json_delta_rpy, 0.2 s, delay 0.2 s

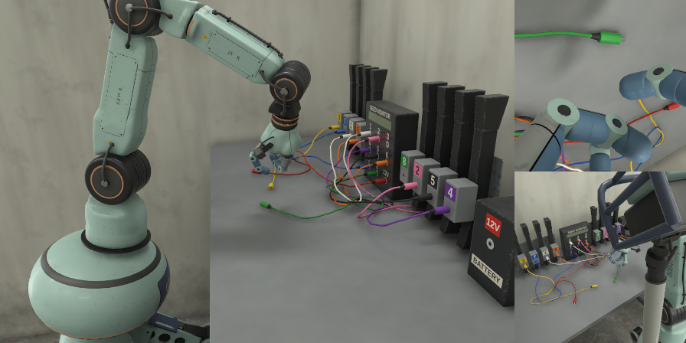R 341 -14 101, -10 35 -93, -27 89 36, 35, tips 0 28 103, 21 12 133, -21 12 133. Base. Camera 202 -946 447, 9 94 -33, 99 -12 -6

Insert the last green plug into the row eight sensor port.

{"arm": {"position": {"x": -4.2, "y": 4.1, "z": -14.6}, "rotation": {"roll": -0.1, "pitch": 0.0, "yaw": 3.0}}}
